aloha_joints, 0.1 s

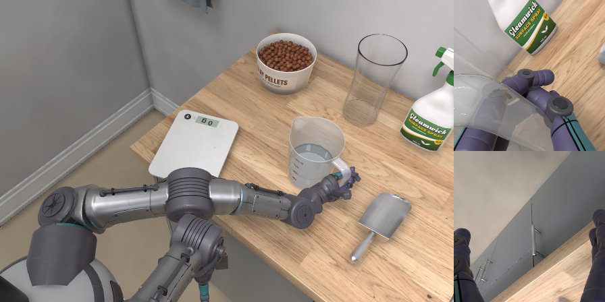R joints 149 -7 56 86 -23 -72 -30, 272 49 122, 0 0 -100, 0 100 0, 83, tips 0 -50 96, 8 49 97, -8 49 97. L joints 110 -3 -5 52 56 38 -1, 602 267 92, 86 51 -9, 26 -58 -77, 0, tips 0 -13 87, 8 11 90, -8 17 87. Torso joints 274. Camera 307 -196 838, 2 59 -81, 100 -7 -2
[1.919, -0.052, -0.089, 0.916, 0.983, 0.659, -0.013, 0.00, 0.000, -0.013, 0.087, 0.008, 0.011, 0.090, -0.008, 0.017, 0.087, 2.596, -0.114, 0.971, 1.498, -0.404, -1.254, -0.518, 1.00, 0.000, -0.050, 0.096, 0.008, 0.049, 0.097, -0.008, 0.049, 0.097, 0.274]

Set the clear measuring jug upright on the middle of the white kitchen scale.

[1.973, -0.075, -0.088, 1.020, 0.961, 0.693, 0.025, 0.00, 0.000, -0.027, 0.074, 0.008, 0.026, 0.077, -0.008, 0.025, 0.079, 2.598, -0.113, 0.971, 1.502, -0.404, -1.253, -0.517, 1.00, 0.000, -0.050, 0.096, 0.008, 0.049, 0.097, -0.008, 0.049, 0.097, 0.274]
